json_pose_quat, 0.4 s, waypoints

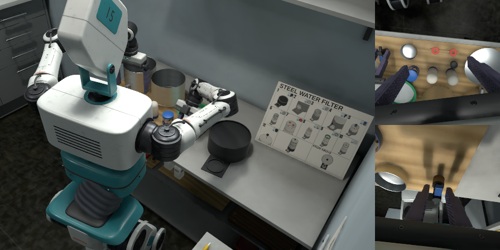R 411 -119 47, -57 14 -81, -24 -97 0, 35. L 426 112 252, 0 0 -100, 0 100 0, 128. Base. Camera -614 -565 1119, 70 27 -66, 40 -91 5
{"right": {"position": [0.411, -0.119, 0.047], "rotation": [0.038, -0.943, 0.116, 0.308], "gripper": 0.035}, "left": {"position": [0.426, 0.112, 0.252], "rotation": [0.000, -0.001, 1.000, 0.000], "gripper": 0.128}, "base": [0.000, 0.000, 0.000]}

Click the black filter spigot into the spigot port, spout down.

{"right": {"position": [0.411, -0.119, 0.046], "rotation": [0.037, -0.945, 0.113, 0.306], "gripper": 0.000}}
